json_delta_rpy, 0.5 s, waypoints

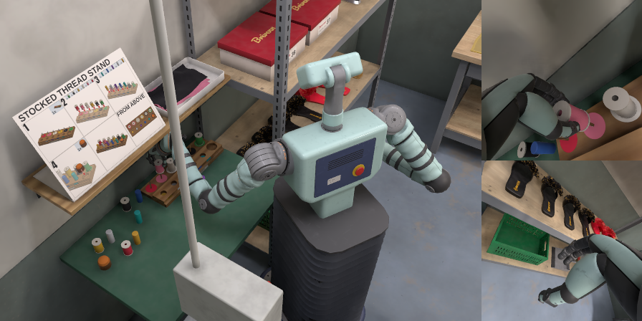R 223 -300 9, 0 0 -100, 100 1 0, 55, tips 13 5 105, 18 73 105, 3 73 106. L 507 477 108, 0 -1 -100, -77 -64 1, 28, tips 13 -17 104, 18 -57 105, 4 -58 105. Base. Camera -938 770 1544, 64 -30 -71, -44 -90 -2

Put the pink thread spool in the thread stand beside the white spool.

{"right": {"rotation": {"roll": 0.1, "pitch": 0.0, "yaw": 0.0}, "thumb": {"thumb_x": 0.0, "thumb_y": -0.2, "thumb_z": 0.0}, "index": {"index_x": -0.1, "index_y": 0.7, "index_z": -0.1}, "middle": {"middle_x": 0.0, "middle_y": 0.2, "middle_z": 0.0}}, "left": {"position": {"x": 0.1, "y": 0.1, "z": -22.2}, "grip": 0.16, "thumb": {"thumb_x": 0.9, "thumb_y": -13.7, "thumb_z": -2.8}, "index": {"index_x": -0.6, "index_y": 8.8, "index_z": -2.1}, "middle": {"middle_x": 0.3, "middle_y": 4.8, "middle_z": -1.6}}, "base": {"forward": 0.1, "left": -0.2, "turn_left": 0.0}}
